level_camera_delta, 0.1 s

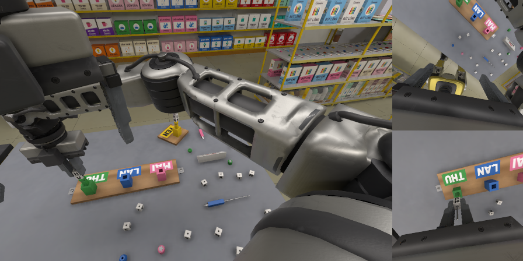R -329 382 276, 0 100 0, 98 0 22, 15. L -133 132 114, 0 100 0, 77 0 63, 110. Base. Camera 499, 0 65 76, 100 0 0

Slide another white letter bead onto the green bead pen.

R500500500500500500515
